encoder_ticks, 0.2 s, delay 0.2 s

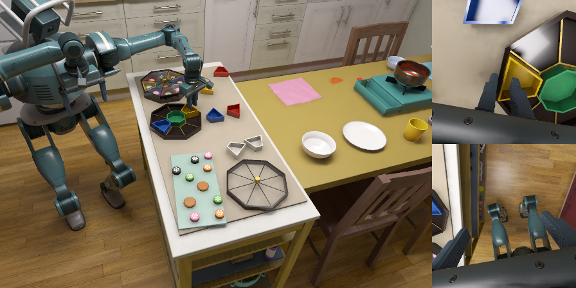R joints 125 11 -88 92 -55 97 -97, 352 21 254, 0 0 -100, 0 -100 0, 110. L joints 91 93 -86 113 92 -95 30, 342 456 55, 0 0 -100, 17 -99 0, 20. Torso joints 259. Base. Camera 1279 -212 937, -54 47 -70, 62 78 5
3475,2178,1046,3092,1425,3154,947,110,3088,3104,1072,3332,3093,965,2386,20,259,0,0,2048

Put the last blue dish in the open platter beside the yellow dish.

3475,2178,1046,3091,1425,3154,947,110,3105,3080,1106,3287,3107,916,2350,20,259,0,0,2048
